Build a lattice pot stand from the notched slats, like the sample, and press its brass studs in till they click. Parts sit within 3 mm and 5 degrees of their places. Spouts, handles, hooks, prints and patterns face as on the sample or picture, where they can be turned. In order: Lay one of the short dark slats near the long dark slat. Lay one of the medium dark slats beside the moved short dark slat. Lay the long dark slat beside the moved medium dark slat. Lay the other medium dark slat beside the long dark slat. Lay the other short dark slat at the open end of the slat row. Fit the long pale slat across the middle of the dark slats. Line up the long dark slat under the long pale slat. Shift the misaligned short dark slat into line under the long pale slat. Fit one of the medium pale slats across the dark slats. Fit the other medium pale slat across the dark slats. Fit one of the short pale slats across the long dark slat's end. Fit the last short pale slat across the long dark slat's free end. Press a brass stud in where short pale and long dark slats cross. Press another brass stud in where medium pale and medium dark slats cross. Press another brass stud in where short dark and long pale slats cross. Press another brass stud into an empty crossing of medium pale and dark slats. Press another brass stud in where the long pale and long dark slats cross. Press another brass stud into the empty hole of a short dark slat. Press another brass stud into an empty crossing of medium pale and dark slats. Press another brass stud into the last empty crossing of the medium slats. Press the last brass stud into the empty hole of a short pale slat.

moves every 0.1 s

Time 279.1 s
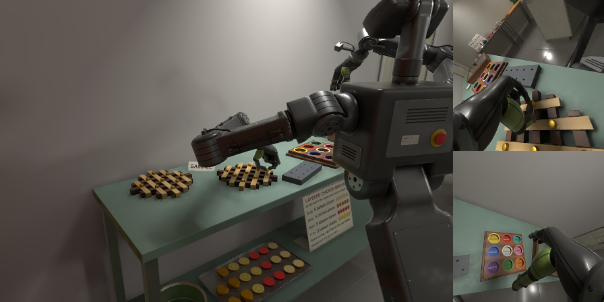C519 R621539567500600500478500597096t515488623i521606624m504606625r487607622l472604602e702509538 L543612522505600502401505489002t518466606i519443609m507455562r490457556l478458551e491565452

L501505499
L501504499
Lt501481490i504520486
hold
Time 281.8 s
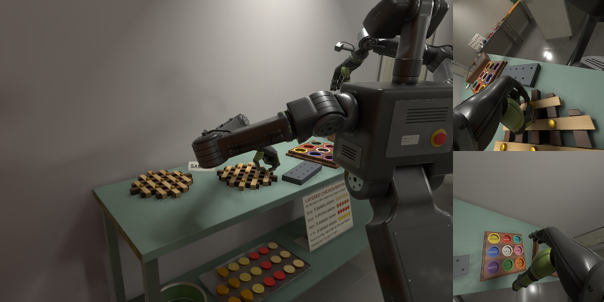C519 R621539567500600500478500597096t515488623i521606624m504606625r487607622l472604602e702509538 L543613523505600502401505489002t517466607i519444609m507455562r490457556l478458551e491567453

hold
hold
L501503499
L501507499
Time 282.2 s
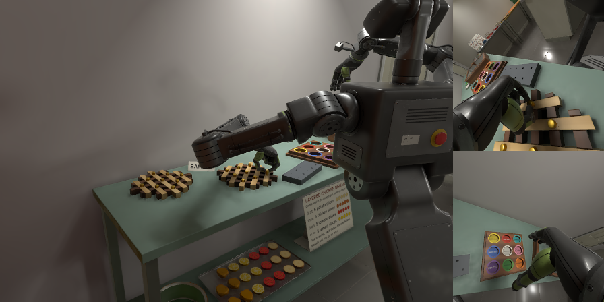C519 R621539567500600500478500597096t515488623i521606624m504606625r487607622l472604602e702509538 L543614523505600502401505489002t517466607i519444609m507455562r490457556l478458551e491567453

L500511499
L500511500
L500513499
L499513499
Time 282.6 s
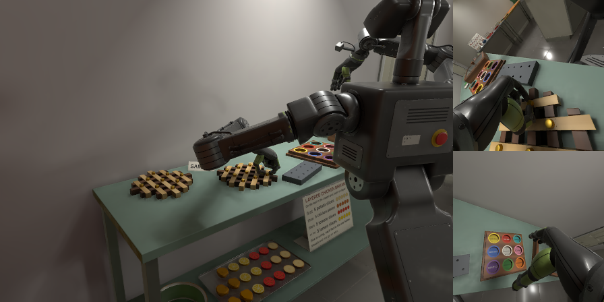C519 R621539567500600500478500597096t515488623i521606624m504606625r487607622l472604602e702509538 L543617523505600502401505489002t517466606i519443608m507455562r490457556l478458551e492568453

L499514499
L499515499i504519488
hold
hold
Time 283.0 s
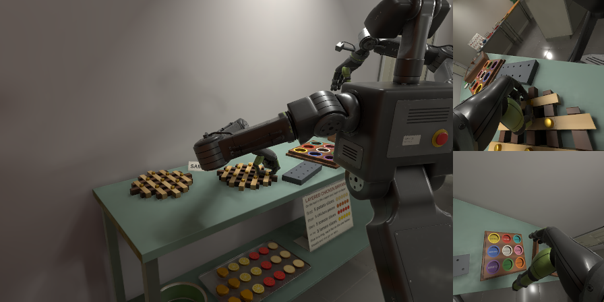C519 R621539567500600500478500597096t515488623i521606624m504606625r487607622l472604602e702509538 L543617523505600502401505489002t517466605i519443607m507455562r490457556l478458551e492568453

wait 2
L500506499t502490495i502510495
L500501498t500500499i500501500
L500499498t500502500i500498500
L501497499t500505500i500496500
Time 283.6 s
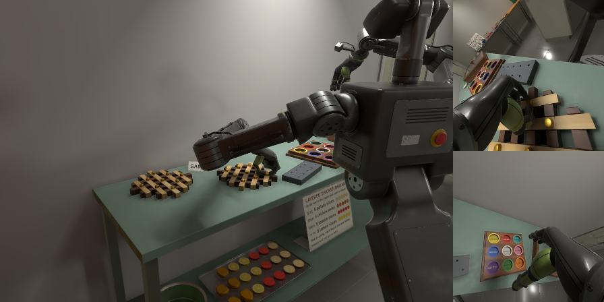C519 R621540568500600500478500597096t515488623i521606624m504606625r487607622l472604602e702509538 L543617523505600501401505489003t517467605i518442607m507455562r490457556l478458551e492568453

L501496499t500507500i499491500m500501503r500501502l500501501
L501495498t501505501i499492500m500501507r500502504l501502505
L501494499m500502507r500501503l500501503
L501492500m500500506r500501506l501502503
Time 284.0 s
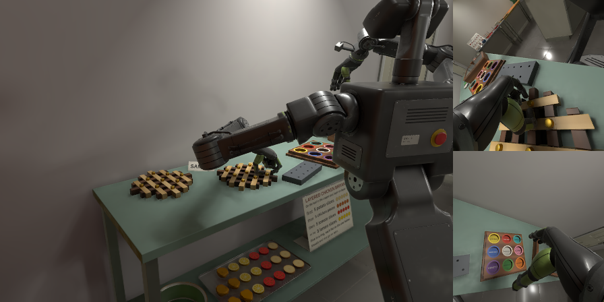C519 R621539567500600500478500597096t515488623i521606624m504606625r487607622l472604602e702509538 L543616523505600502401505489013t517473606i518433607m507457569r490459560l478460555e492568453

L501487500m500500505l501502503
L501485499500500501500r500501505
L501490498499500502500r500500502l500500502
L501496497499500503500m500500501r500500502
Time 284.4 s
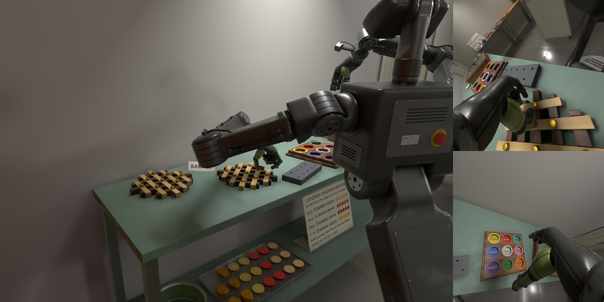C519 R621539567500600500478500597096t515488623i521606624m504606625r487607622l472604602e702509538 L543611523503600501401503489014t518473606i517433607m507457573r490460565l479462558e491566453

L502499498499500503500r500500501l500500501
L502500498499500502500l500500501
hold
L501499499500500501500
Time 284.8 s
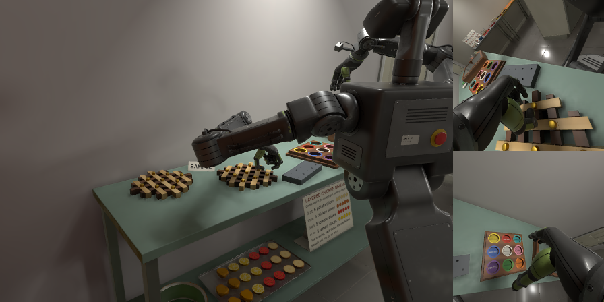C519 R621539567500600500478500597096t515488623i521606624m504606625r487607622l472604602e702509538 L543611522500600500401500489014t518473606i517433607m507457574r490460566l478462559e491566454

Le499497501
hold
hold
hold
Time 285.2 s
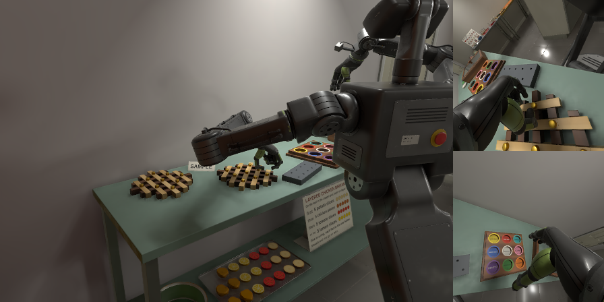C519 R621539567500600500478500597096t515488623i521606624m504606625r487607622l472604602e702509538 L543611522500600500401500489014t518473606i517433607m507457574r490460566l478462559e491565454

L501503499
L501508499
L501510499
L501509499
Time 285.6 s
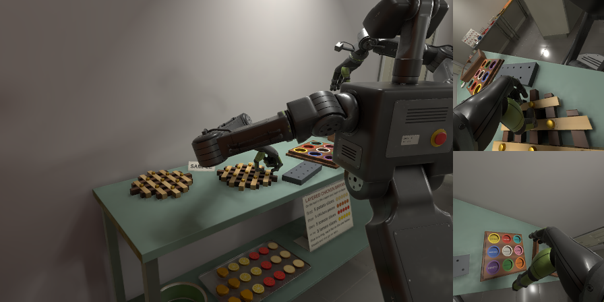C519 R621539567500600500478500597096t515488623i521606624m504606625r487607622l472604602e702509538 L543614522500600500401500489014t518473606i517433607m507457574r490460566l478462559e491566454

L501507499
L501505500
hold
hold
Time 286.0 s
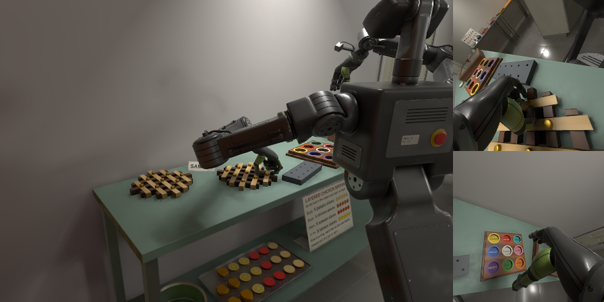C519 R621539567500600500478500597096t515488623i521606624m504606625r487607622l472604602e702509538 L543617522500600500401500489014t518473606i517433607m507457574r490460566l478462559e492567454

Lt500495500i500504500
hold
Li500504500
Li501504500
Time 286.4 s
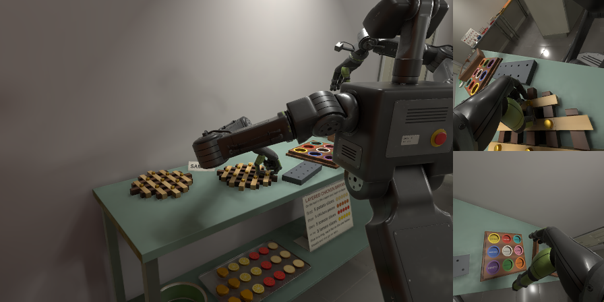C519 R621539567500600500478500597096t515488623i521606624m504606625r487607622l472604602e702509538 L543617522500600500401500489007t518469606i518437607m507457574r490460566l478462559e492567454

Lt500499500i501504500
L501499499t500498500i500504500
Lt500502500i500504500
Li500504501
Lt500499499i500501499
Lt501494498i501503498m500500498r500500498l501499499
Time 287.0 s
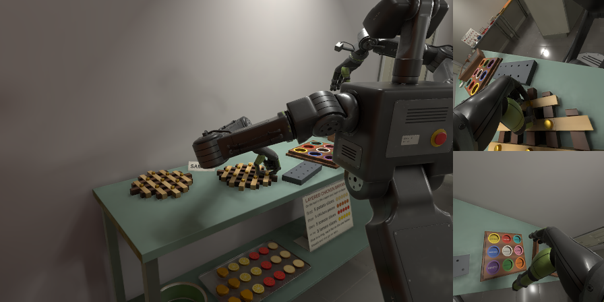C519 R621539567500600500478500597096t515488623i521606624m504606625r487607622l472604602e702509538 L543617522500600500401500489005t517469606i518442608m507457574r490460566l478462559e492567454

Lt501491497i501506496m500500497r500500497l501499497
Lm500500497r500500497
Lt500497499i500503498m500500497r500500497l501500497
L501499500t500498499m500500497r500500497
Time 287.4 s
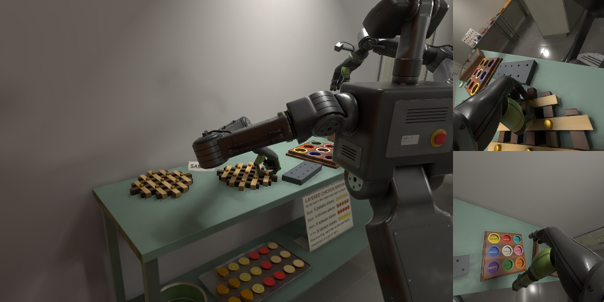C519 R621539567500600500478500597096t515488623i521606624m504606625r487607622l472604602e702509538 L543617522500600500401500489002t518466606i518442607m507457570r490460563l479461556e492567454

L501499501m500500497r500500497l500500498
L502499502m500500497r500500497l500500498
L502499502t500499499m500500497l500499498
hold
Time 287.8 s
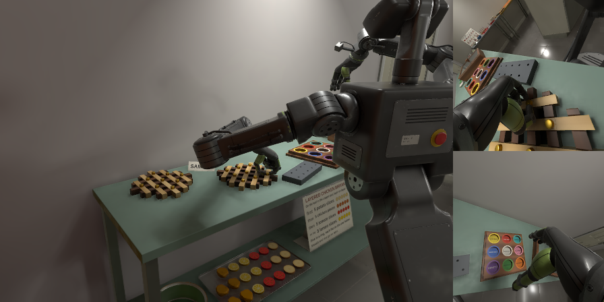C519 R621539567500600500478500597096t515488623i521606624m504606625r487607622l472604602e702509538 L543617523500600500401500489002t518466606i518442607m507457567r490460559l479460554e492568454

L501499500i501503499m500499498r500499498l500499499
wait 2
L501499500m500499499r499499499l500499499
L502499501
hold
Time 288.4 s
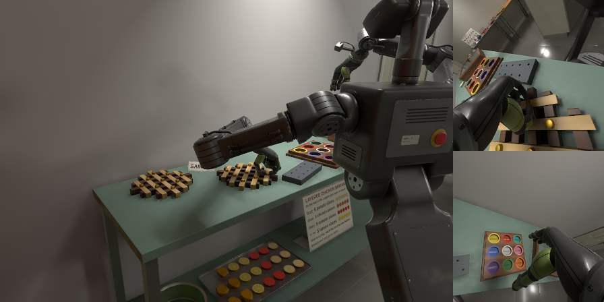C519 R621539567500600500478500597096t515488623i521606624m504606625r487607622l472604602e702509538 L544617523500600500401500489003t518466606i519441607m507455564r490459557l478458551e492568455

L501499501
hold
hold
L501499499
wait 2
Li500502499r500499500
Lt500501500i500501500r500500499
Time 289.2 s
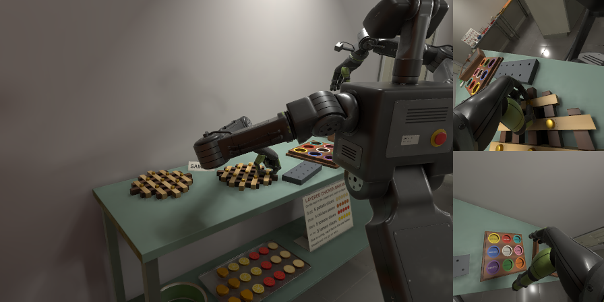C519 R621540567500600500478500597096t515488623i521606624m504606625r487607622l472604602e702509538 L544617524500600500401500489003t518466606i519441607m507455564r490458557l478458551e492568455

Lt500503501i500498500r500501500
Lt500504501i500496500r500501500
Lt500507501i499492500m500501503r500501502l500501501
Lt500504500m500501505r500500504l500500503
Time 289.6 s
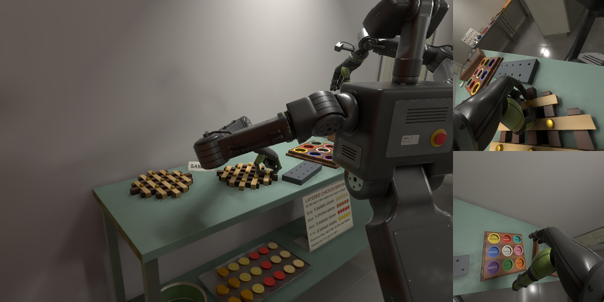C519 R621540567500600500478500597096t515488623i521606624m504606625r487607622l472604602e702509538 L544617524500600500401500489010t518471607i518437608m507455564r490459557l478459552e492568455

Lm500500506r500500503l500501503
Lm500500506r500500506l501503504
L501497499t499500500m500501505l501502504
L501494499r500500504l501501503
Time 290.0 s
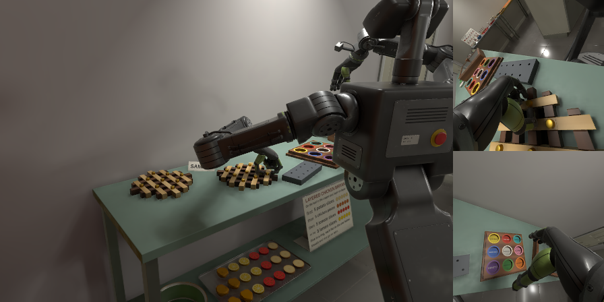C519 R621539567500600500478500597096t515488623i521606624m504606625r487607622l472604602e702509538 L544617524500600500401500489014t518473607i518433608m507456572r490460564l479461557e492568455

L501490499r500500502
L501485500m499500501l500500502
L501478498t499511501i498488500r500500501
L500470494t497515509i497484509
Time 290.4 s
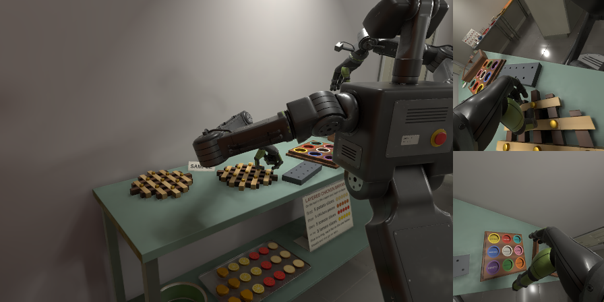C519 R621540567500600500478500597096t515488623i521606624m504606625r487607622l472604602e702509538 L544611523500600500401500489018t517476607i517430608m506457574r490460566l478461559e491566455

L498465486t497516510i498487509
L496463476i499494507
L495467467t498504503i500497503
L493476463t499501501
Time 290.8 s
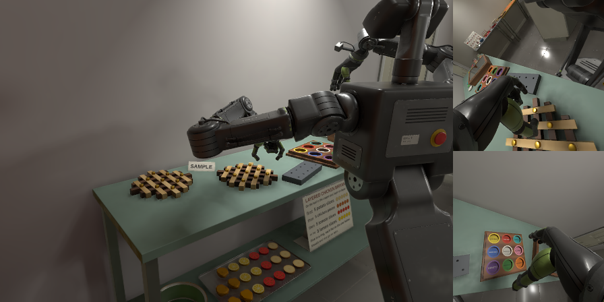C519 R621540567500600500478500597096t515488623i521606624m504606625r487607622l472604602e702509538 L542596514499600500401500489041t513492617i515416618m506457574r490460566l478461560e488555447

L494486465t501500500
L495492472t502500500
L497496482
L500499492
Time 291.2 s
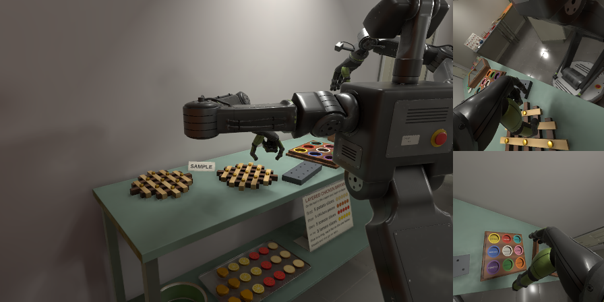C519 R621539567500600500478500597096t515488623i521606624m504606625r487607622l472604602e702509538 L539592502500600500401500489041t515492617i515415618m506457574r490460566l478461560e487539434

hold
hold
hold
hold
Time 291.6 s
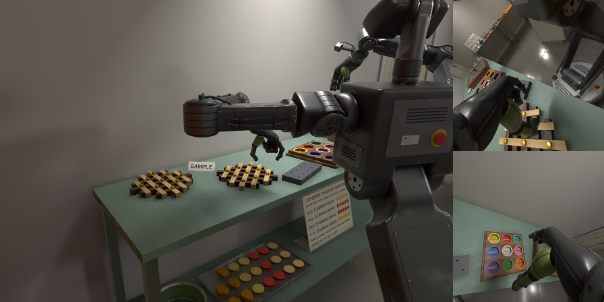C519 R620540568500600500478500597096t515488623i521606624m504606625r487607622l472604602e702509538 L539592502500600500401500489041t515492617i515415618m506457574r490460566l478461560e487539434

hold
hold
hold
hold
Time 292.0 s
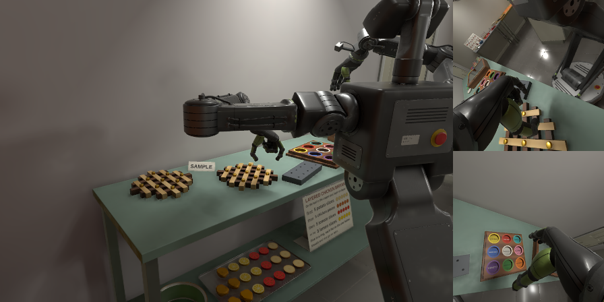C519 R621539567500600500478500597096t515488623i521606624m504606625r487607622l472604602e702509538 L539592502500600500401500489041t515492617i515415618m506457574r490460566l478461560e487539434

hold
hold
hold
hold
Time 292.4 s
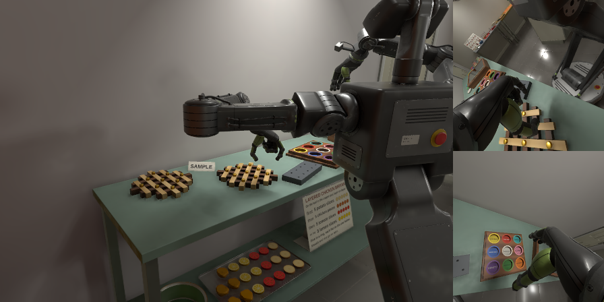C519 R621539567500600500478500597096t515488623i521606624m504606625r487607622l472604602e702509538 L539592502500600500401500489041t515492617i515415618m506457574r490460566l478461560e487539434

done
